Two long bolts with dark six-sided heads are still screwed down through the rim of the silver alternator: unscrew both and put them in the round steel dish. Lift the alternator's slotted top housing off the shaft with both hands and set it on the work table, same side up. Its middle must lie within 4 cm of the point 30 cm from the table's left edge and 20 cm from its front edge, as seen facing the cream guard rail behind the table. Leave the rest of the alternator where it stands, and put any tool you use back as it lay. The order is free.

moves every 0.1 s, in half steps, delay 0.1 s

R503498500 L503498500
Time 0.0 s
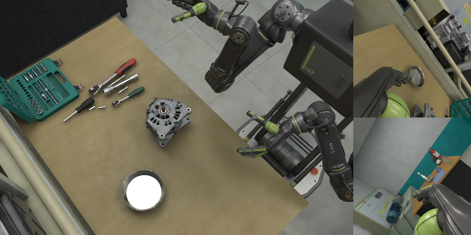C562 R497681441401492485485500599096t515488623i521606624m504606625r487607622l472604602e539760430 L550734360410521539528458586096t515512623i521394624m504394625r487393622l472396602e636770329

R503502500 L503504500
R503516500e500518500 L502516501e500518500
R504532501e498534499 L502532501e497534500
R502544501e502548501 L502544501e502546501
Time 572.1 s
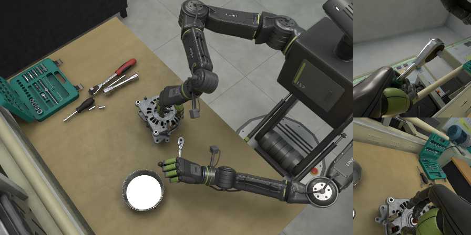C562 R493759393500600501401500514038t514513627i522584628m505549609r490540566l479539560e515715465 L482764342406534498534594492000t526433606i521456562m505460564r490464559l482467550e606754318

Rt501474496i494522495m501495466
Ri495511497m501500483
Rm501499492
hold
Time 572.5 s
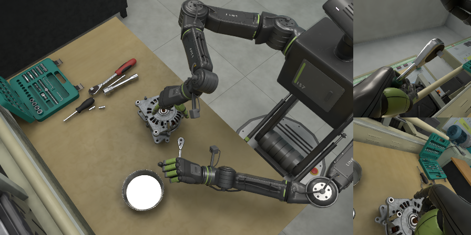C562 R493759393500600501401500514071t515488623i516605624m506544576r490540566l479539560e515715465 L482764342406534498534594492000t526433606i521456562m505460564r490464559l482467550e606754318

R503498500500496500500t500510501i499495501
R506500508500480500500t500516500i500488501
R511502514500460500500t500515498i500488501
R513504519500452503500t500512493i500492499
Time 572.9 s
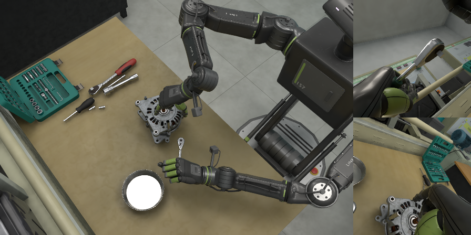C562 R494760394500600501400500499050t515503623i515592626m507543574r490540566l479539560e515717471 L482764341406534498534594492000t526433606i521456562m505460564r490464559l482467550e606754318

R512504517500450503500t500513485i499491489
R513504516500450500500t500510486i500489484
R513504516500450500500t501511490i501490484
R512504517500450500500t502515496i502491492
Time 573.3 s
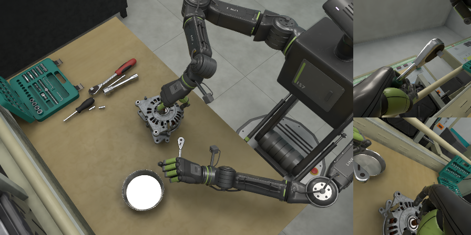C562 R496761398500600501407500463029t516517608i516579611m507543574r490540566l479539560e519720484 L482764342406534498534594492000t526433606i521456562m505460564r490464559l482467550e606754318

R513504519500450500500i502490497
R513504519500450500500t501507499i502489499e524508550
R512506517502452501500t500503500i500494500e521508543
R510506516500452503500t500501500i500495500e521508535
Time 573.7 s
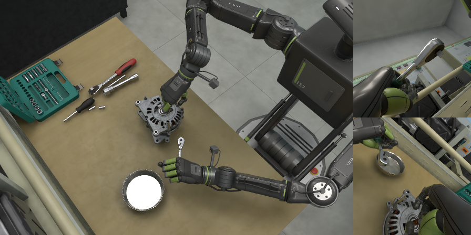C562 R499763402500600501427500432011t517529607i518567608m507543574r490540566l479539560e523722494 L482764342406534498534594492000t526433606i521456562m505460564r490464559l482467550e606754319

R510508516500450500500t499494499i500497499r500500499
R512510517500450500500t500498500i500498500
R511514514500450500500t500499499i500499499
R511520512502450501500t500504499i500497499m500501498r500500498l500500498
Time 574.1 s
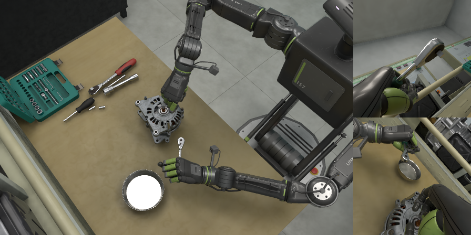C562 R501765405500600500457500410012t517527606i518564608m507543574r490540566l479539560e527724500 L482764342406534498534594492000t526433606i521456562m505460564r490464559l482467550e606754319

R511522512502450501500t500499500i500499500m500501500r500500501l500499500
R508526512502452501500t500502500i500497500r499500500l500500499
R508528512500452500500i500501501r500500501l500500501
R510530510500450500500i500499500
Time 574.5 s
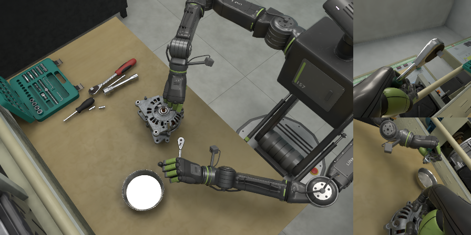C562 R503771407500600500492500400009t517529606i518562607m507544574r490540566l479539559e528726501 L482764342406534498534594492000t526433606i521456562m505460564r490464559l482467550e606754319

R511528509502452501500i500502500
R506516505502470501500
R504504501
hold
